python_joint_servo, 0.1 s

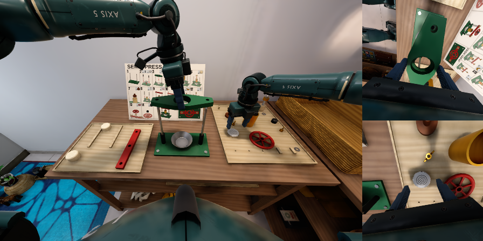R joints 106 40 -120 85 -76 73 29, 528 -248 69, 0 -1 -100, 18 -98 1, 69. L joints 122 19 -106 87 -55 77 -27, 461 11 252, 0 -20 -98, 100 1 0, 76. Torso joints 290. Base. Head 2 42. Camera 113 2 465, 74 2 -67, 3 -100 0
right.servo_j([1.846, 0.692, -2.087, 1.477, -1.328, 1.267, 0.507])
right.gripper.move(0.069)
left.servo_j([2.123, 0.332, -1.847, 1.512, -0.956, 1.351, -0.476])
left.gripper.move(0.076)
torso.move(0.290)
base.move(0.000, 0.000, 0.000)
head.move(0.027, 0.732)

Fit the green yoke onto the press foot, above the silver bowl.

left.servo_j([2.109, 0.333, -1.854, 1.525, -0.970, 1.333, -0.468])
left.gripper.move(0.066)
